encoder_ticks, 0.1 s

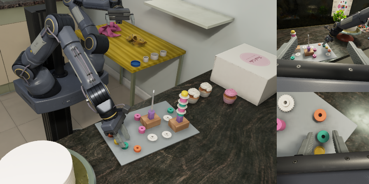R joints -34 53 -42 83 42 34 129, 636 -98 45, 42 22 -88, 47 -88 0, 41. L joints 3 -60 -17 137 46 53 100, 249 214 352, 82 -56 -7, -57 -82 -1, 110. Torso joints 533. Camera 1161 -596 786, -56 60 -57, 70 71 6
1660,2646,1567,2987,2521,2439,3515,41,2084,1369,1856,3605,2576,2651,3182,110,533

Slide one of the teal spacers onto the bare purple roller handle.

1663,2649,1569,2985,2523,2437,3514,41,2083,1369,1856,3605,2576,2651,3182,110,533
